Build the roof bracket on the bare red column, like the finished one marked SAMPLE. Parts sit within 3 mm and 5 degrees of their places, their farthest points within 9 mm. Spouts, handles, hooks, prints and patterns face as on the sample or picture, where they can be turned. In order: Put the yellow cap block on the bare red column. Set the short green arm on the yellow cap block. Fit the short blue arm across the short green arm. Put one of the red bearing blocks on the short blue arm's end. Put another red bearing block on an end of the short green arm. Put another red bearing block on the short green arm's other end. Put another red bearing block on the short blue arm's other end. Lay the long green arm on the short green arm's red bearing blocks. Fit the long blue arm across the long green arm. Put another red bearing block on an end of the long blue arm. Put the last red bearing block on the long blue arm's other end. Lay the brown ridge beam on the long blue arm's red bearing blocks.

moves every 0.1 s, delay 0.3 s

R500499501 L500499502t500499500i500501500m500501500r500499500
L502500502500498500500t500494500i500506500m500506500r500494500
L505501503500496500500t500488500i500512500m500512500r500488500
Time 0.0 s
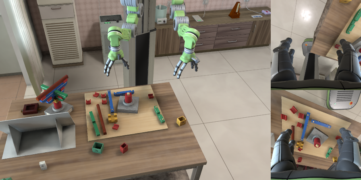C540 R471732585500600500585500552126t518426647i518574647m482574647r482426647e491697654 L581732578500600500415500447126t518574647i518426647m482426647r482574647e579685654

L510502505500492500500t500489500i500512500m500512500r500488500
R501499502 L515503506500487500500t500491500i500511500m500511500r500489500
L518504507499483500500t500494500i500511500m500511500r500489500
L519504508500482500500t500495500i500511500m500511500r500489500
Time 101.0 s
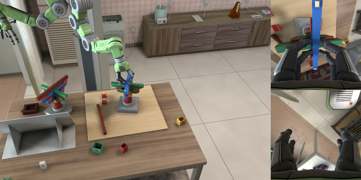C540 R260732685500600500580500439126t518426647i518574647m482574647r482426647e331697692 L488736558524596489596475493013t518514646i518485646m482485646r482514646e428703622

L503495500504501512500
L503496504503500510500
L501497509502500507500
L500498512
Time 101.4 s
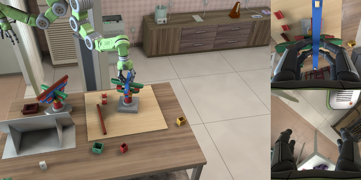C540 R260732685500600500580500439126t518426647i518574647m482574647r482426647e331697692 L489734558508599494599491491013t518514646i518485646m482485646r482514646e434697616

L500499512
L500500510501500500500
L500500506
hold
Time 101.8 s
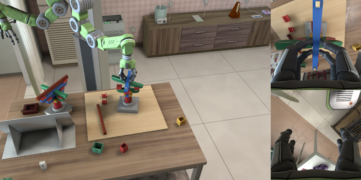C540 R260732685500600500580500439126t518426647i518574647m482574647r482426647e331697692 L490733561500600497600500490013t518515646i518486646m482485646r482514646e437693615

Lt501483492
hold
hold
L500500501499497499500
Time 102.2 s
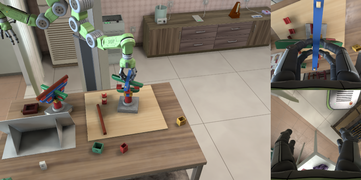C540 R260732685500600500580500439126t518426647i518574647m482574647r482426647e331697692 L490733563500600497599500490013t518515646i518486646m482485646r482514646e437693616

L499500500499495499500
L499501500499494499500
L500501500498494498500
L500501500498494498500
L500501499499494498500
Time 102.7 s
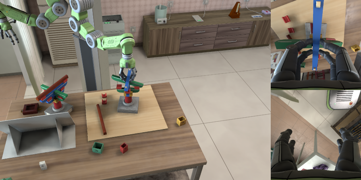C540 R260732685500600500580500439126t518426647i518574647m482574647r482426647e331697692 L489733562501600496600499493013t518515646i518486646m482485646r482514646e436694616

L500502499499494497500
L501502500498494497500
L501502500498495496500
L501503500499495496500
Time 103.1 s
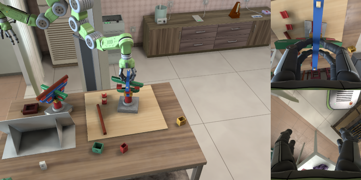C540 R260732685500600500580500439126t518426647i518574647m482574647r482426647e331697692 L489734562504600493600496501013t518515646i518486646m482485646r482514646e435696617

L500502500499496497500
hold
hold
L501500501
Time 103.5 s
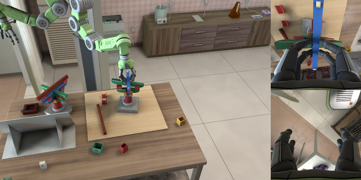C540 R260732685500600500580500439126t518426647i518574647m482574647r482426647e331697692 L490735561510599491599491509013t518515646i518486646m482485646r482514646e433700618

hold
hold
L500500502499499498500i500524488m500526487
L501501501499499497500
L501501501499499497500
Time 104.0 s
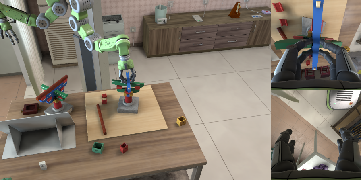C540 R260732685500600500580500439126t518426647i518574647m482574647r482426647e331697692 L490735560511599490599490510013t518515646i518486646m482485646r482514646e433700618

L500502501499499497500
L500502501500499496500
L500501501500499497500
L500500500501501498500
